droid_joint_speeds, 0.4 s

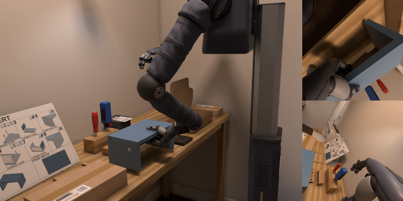R joints 89 71 -116 122 51 -9 26, 476 -171 378, 24 29 -93, 60 71 37, 72, tips 14 3 124, 24 90 125, 7 91 126, -10 40 66, -22 39 60. L joints 32 24 -120 91 -41 -83 -59, 366 89 133, 98 -14 15, -16 -2 99, 10, tips 17 -31 124, 25 -56 124, 4 -56 125, -11 -55 120, -27 -53 109. Torso joints 917. Base. Camera -181 1200 569, 42 -88 -23, -91 -42 -4

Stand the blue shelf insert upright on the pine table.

[0.00, 0.00, 0.00, 0.00, 0.00, 0.00, 0.00, 0.24, 0.000, 0.000, 0.000, 0.000, 0.000, 0.000, 0.000, 0.000, 0.000, 0.000, 0.000, 0.000, 0.000, 0.000, 0.000, -0.03, -0.07, -0.04, -0.18, -0.01, 0.05, 0.12, 1.00, 0.000, -0.003, 0.000, 0.000, 0.000, 0.000, 0.000, 0.000, 0.000, 0.000, 0.000, 0.000, 0.003, 0.002, -0.001, 0.000, 0.000, 0.000, 0.000]
